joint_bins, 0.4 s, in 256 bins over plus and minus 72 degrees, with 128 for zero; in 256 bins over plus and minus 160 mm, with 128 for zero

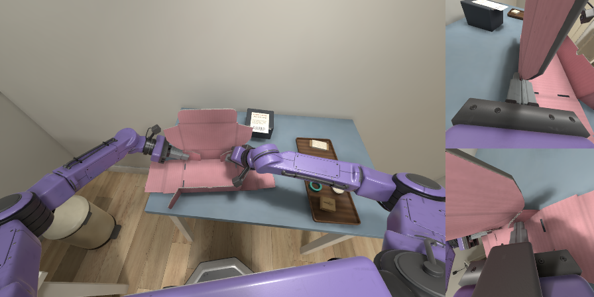R joints 52 54 105 121 -127 -58 114, 510 -89 48, 56 41 -72, -21 -77 -60, 0. L joints 65 38 94 67 -14 -73 102, 555 78 36, -12 -89 -43, -99 14 0, 5. Torso joints 726. Base. Head -8 53. Camera 124 -10 633, 60 -8 -80, -14 -99 0

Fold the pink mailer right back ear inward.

129 132 129 133 130 126 129 0 128 128 128 128 128 128 129 0 128 128 128 128 128 128
